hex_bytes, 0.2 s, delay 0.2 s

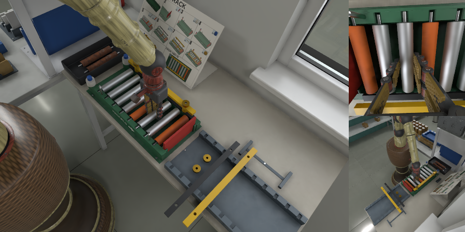R -28 838 563, 3 100 2, -71 0 71, 28. Camera 1694, 5 84 55, 100 -6 0

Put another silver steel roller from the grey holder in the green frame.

800800800800800800ABC
